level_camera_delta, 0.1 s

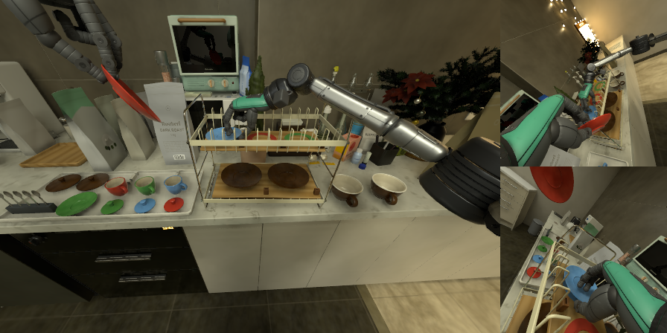R -42 212 460, -32 94 12, -89 -34 31, 22, tips 15 28 124, 24 65 126, 6 66 125, -10 41 62, -21 40 56. L -219 31 287, 21 97 14, -79 25 -56, 0, tips 16 -39 124, 24 -54 126, 7 -53 125, -10 -43 56, -22 -42 51. Base. Head 0 30. Camera 468, 0 59 81, 100 0 0

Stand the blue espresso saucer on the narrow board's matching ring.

R502499500500500500502t500500500i500501500m500501500r500500502l500500502 L500499499t503486495i497508497m499508496r500500500l501500500 E500500
